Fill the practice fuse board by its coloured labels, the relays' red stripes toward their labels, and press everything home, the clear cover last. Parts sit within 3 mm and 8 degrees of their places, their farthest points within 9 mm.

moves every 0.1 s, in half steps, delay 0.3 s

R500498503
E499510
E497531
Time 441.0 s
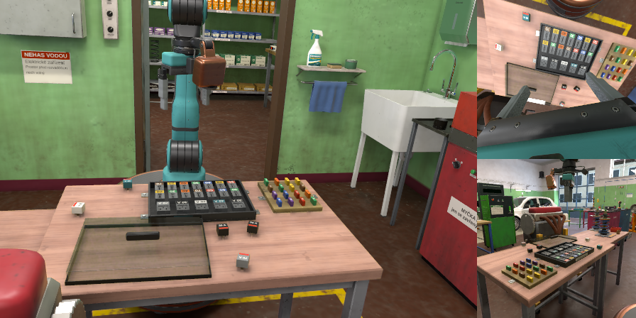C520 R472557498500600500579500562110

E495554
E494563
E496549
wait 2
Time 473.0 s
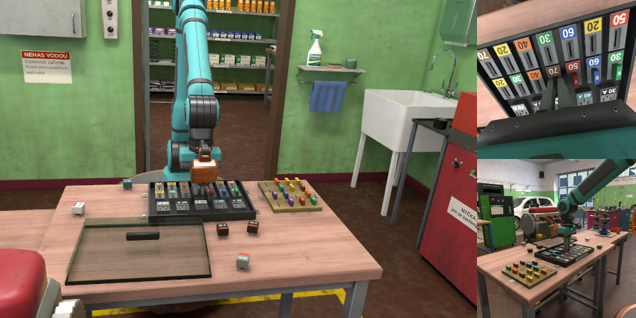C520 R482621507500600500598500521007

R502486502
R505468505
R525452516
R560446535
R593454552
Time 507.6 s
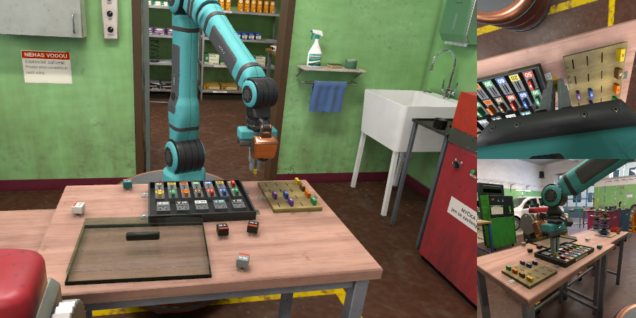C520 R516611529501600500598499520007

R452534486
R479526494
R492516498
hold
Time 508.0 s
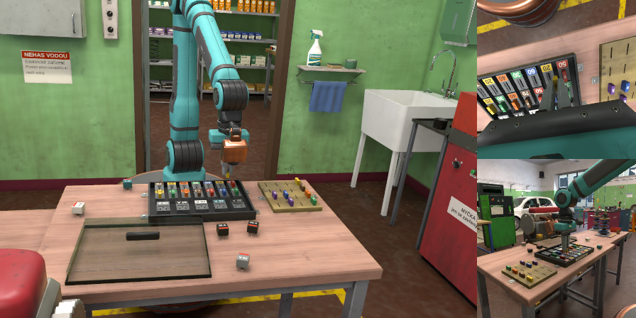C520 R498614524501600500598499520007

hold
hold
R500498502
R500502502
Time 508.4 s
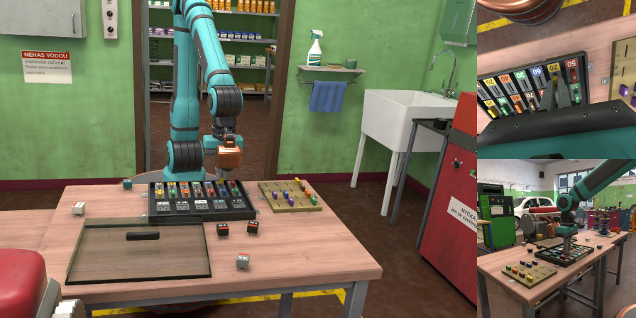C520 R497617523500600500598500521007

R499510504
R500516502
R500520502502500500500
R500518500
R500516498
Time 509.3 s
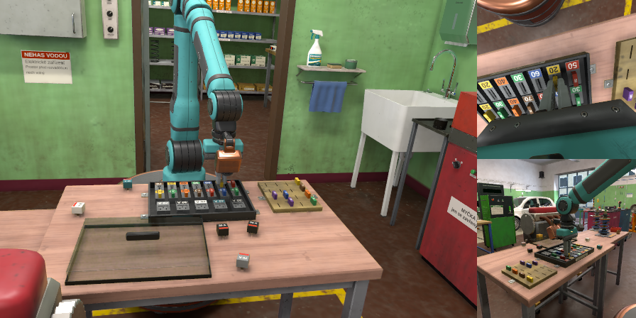C520 R497620523500600501598500521007

R499524506
R500508502
R500496502
hold
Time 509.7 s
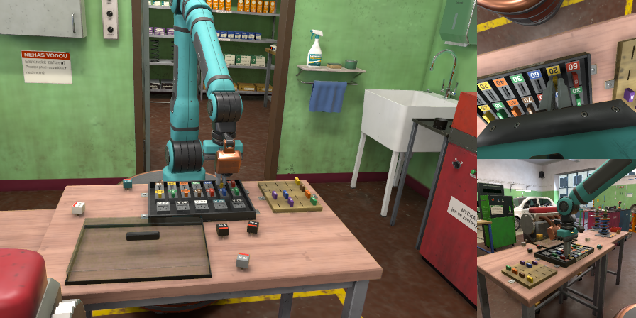C520 R497621523500600500598500521007

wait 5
R502494502
hold
hold
R500498502500500500500
hold
hold
hold
R500498502500500500515
hold
hold
hold
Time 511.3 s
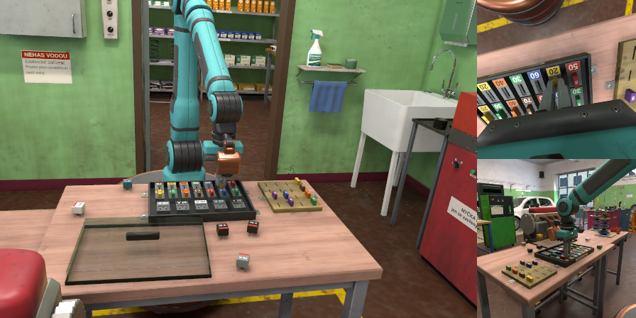C520 R497621523500600500598500521007

R500490502
R504472501
R519456498
R553450493
R588458488
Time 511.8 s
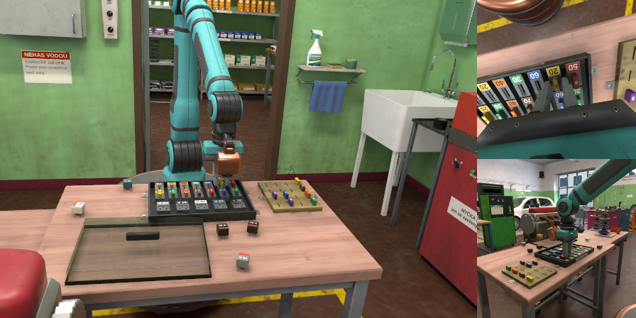C520 R497621524500600500598500521022

R616472483
R628484482
R635492481
R637498480
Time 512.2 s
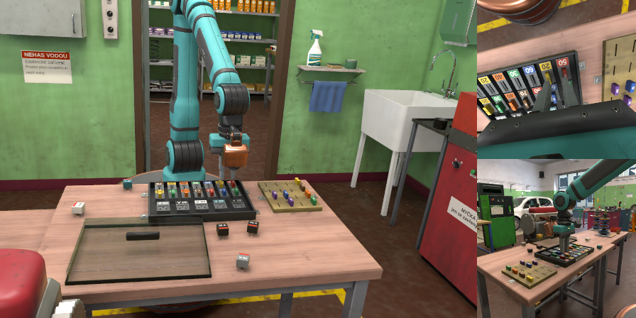C520 R506614522500600500598500521022

R637506480
R628518482
R607534486
R578548490
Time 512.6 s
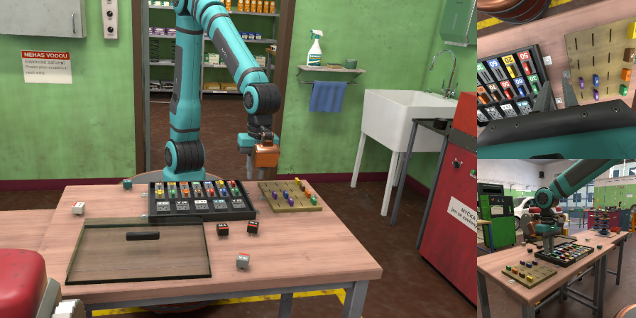C520 R527613519499600500598501521022

R544550495
R521540498
R506524499
hold
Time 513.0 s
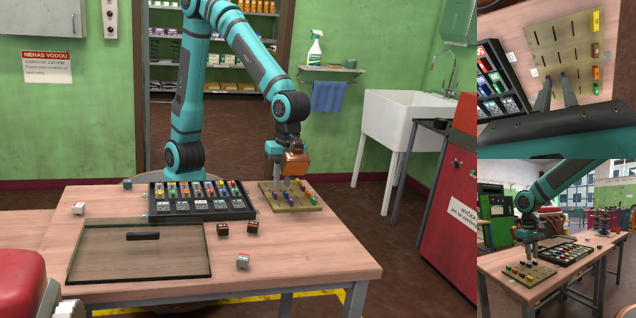C520 R543619516499600500598501521022

hold
hold
hold
hold
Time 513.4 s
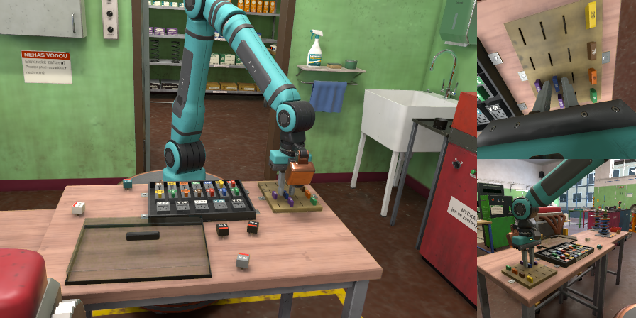C520 R545623516500600500598500521022

hold
R498500502
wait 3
R500498500498500500478
hold
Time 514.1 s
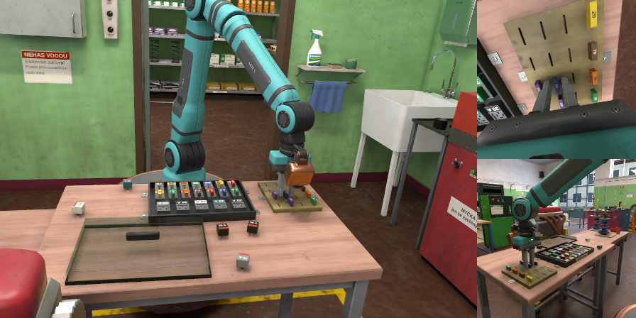C520 R545623516500600500598500521022

hold
hold
hold
R498484502
R496466501
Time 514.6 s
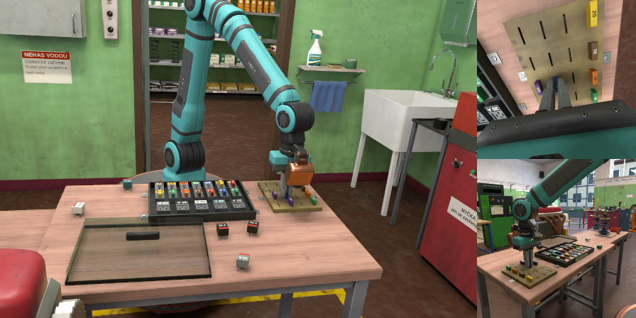C520 R545623516500600499598500521007

R477446503
R450432506
R416438511
R389454513
R374474515
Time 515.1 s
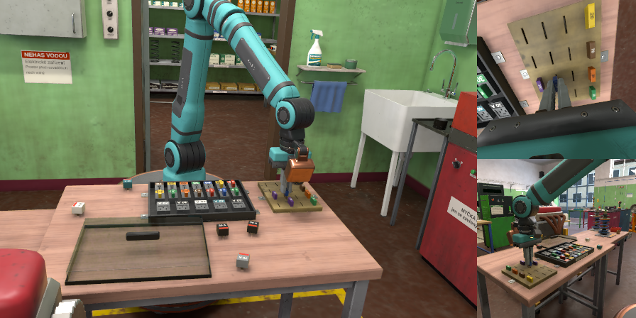C520 R543618516500600499598500521007

R368488513
R366494515
R364498515
R364500516
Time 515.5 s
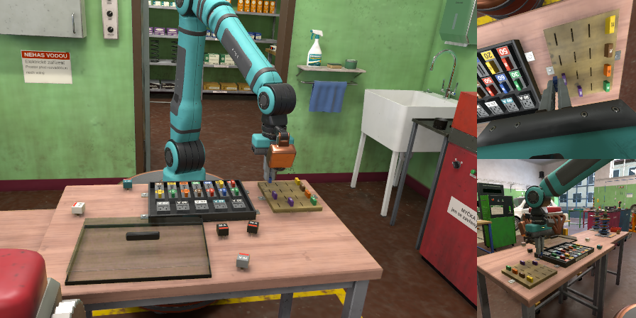C520 R526611518501600499598499520007

R366504515
R379510513
R393518512
R425526509
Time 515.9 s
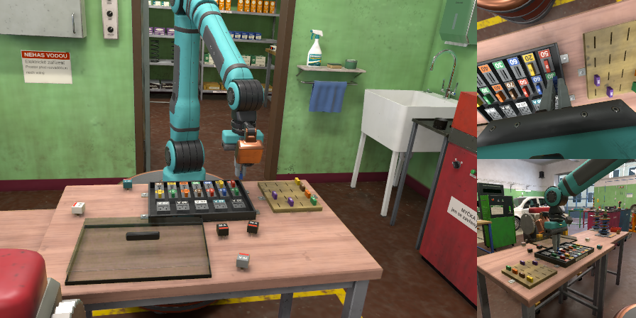C520 R505611520501600500598499520007

R456532505
R481526502
hold
hold
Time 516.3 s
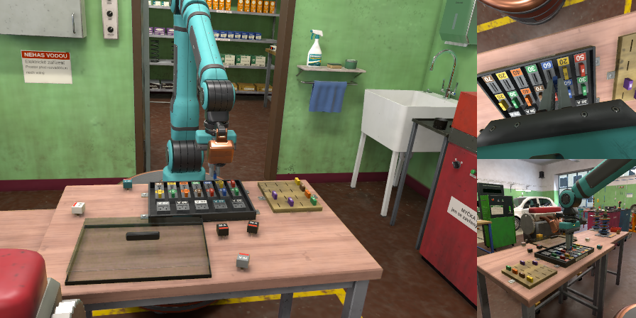C520 R489614521501600500598499520007

hold
hold
R502506502
R502514502502500500500
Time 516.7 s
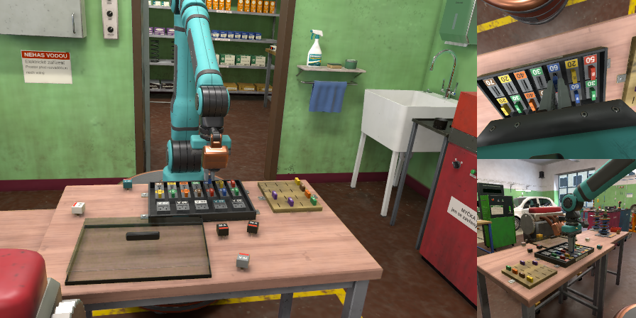C520 R488617521500600500598500521007

R502520502
R500520500
R500516498
R500516498
R500520502
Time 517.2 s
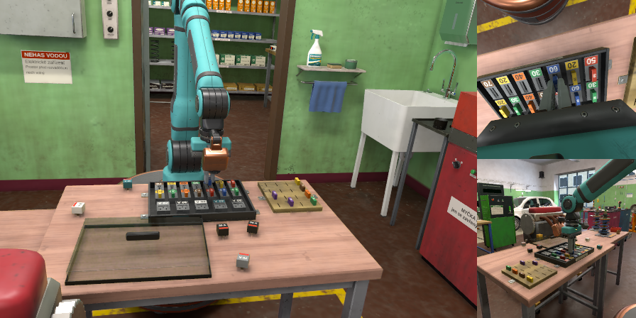C520 R488620521500600500598500521007

R498522508
R498528508
R499530506
R499518504
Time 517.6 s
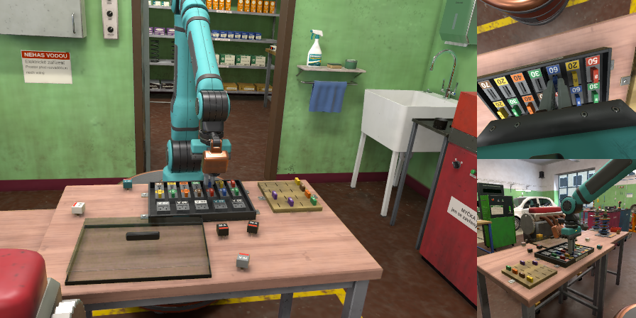C520 R488620521500600501598500521007

R500502502
R500496502
hold
hold
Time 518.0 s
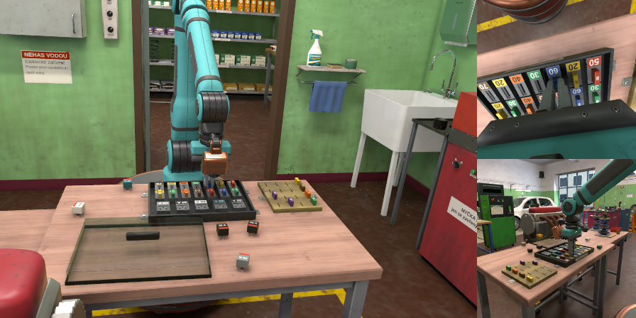C520 R488622521500600500598500521007

hold
R500496502500500500515
hold
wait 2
R502494502
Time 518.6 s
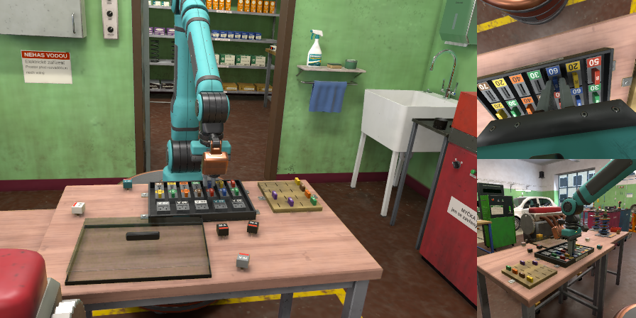C520 R488621521500600500598500521022

R504478501
R512460501
R544448493
R582450487
R619464480
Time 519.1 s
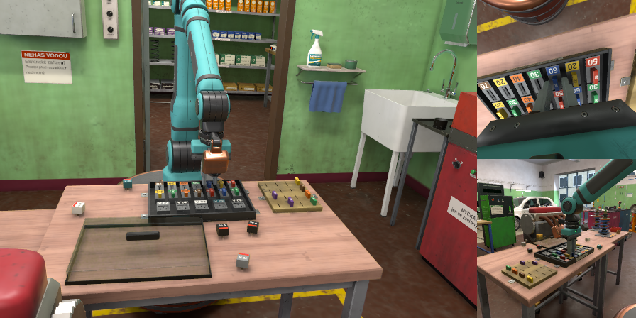C520 R489619521500600500598500521022

R637478478
R644488477
R648494478
R648496476
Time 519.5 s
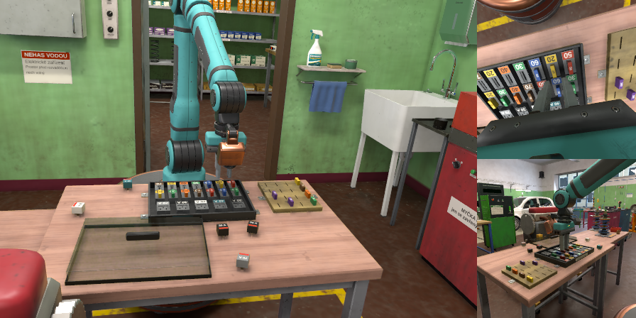C520 R504613519499600500598501521022

R648498476
R648500476
R648500476
R648506476
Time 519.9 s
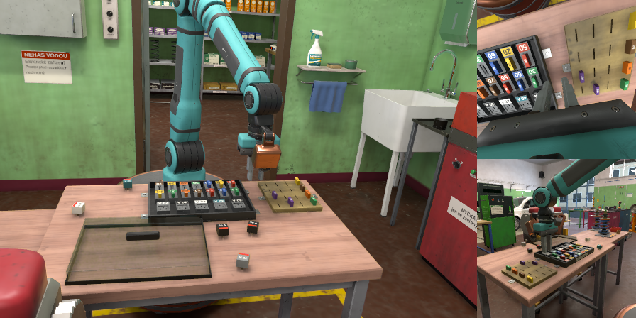C520 R527612514499600500598501521022

R644514477
R625532479
R599548484
R563554491
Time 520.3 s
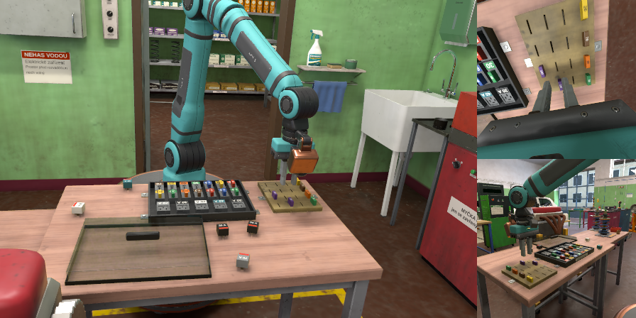C520 R551613511499600500598501521022

R531550496
R511534498
hold
hold
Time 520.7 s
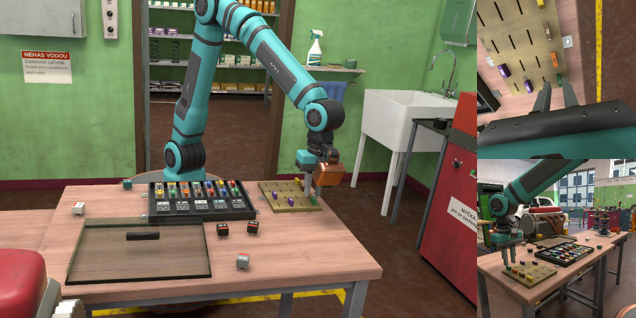C520 R564621508499600500598501521022

hold
hold
R498498502500500498478
hold
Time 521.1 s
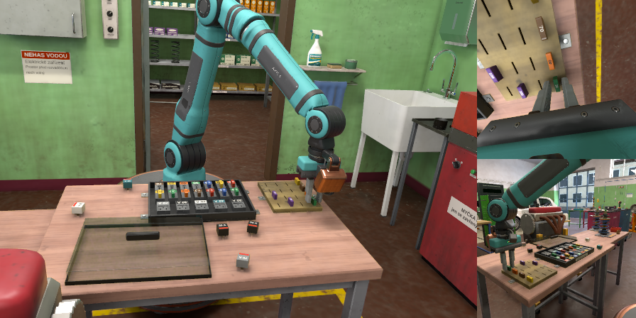C520 R564623508500600500598500521022

hold
hold
R500494500
R500478500
R493458503
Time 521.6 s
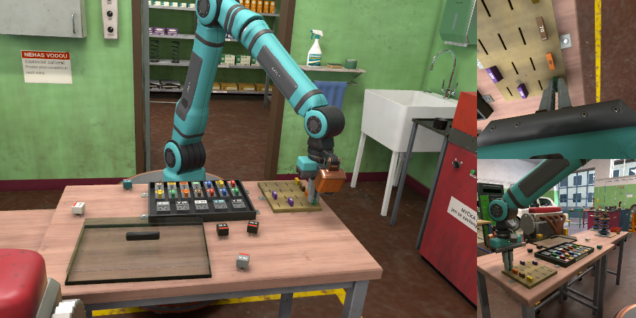C520 R564623508500600500598499521007

R466440505
R432432510
R397442515
R375460519
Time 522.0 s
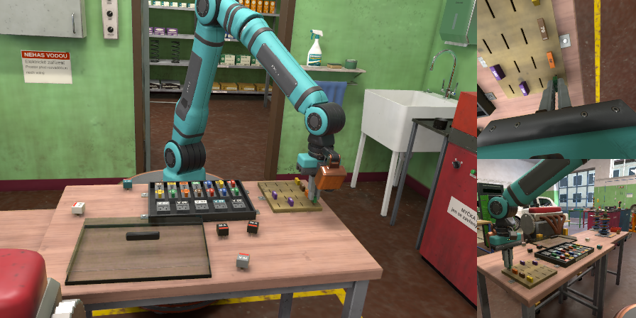C520 R563619508500600500598500521007

R363480520500500502500
R359492520
R357496519
R357498521
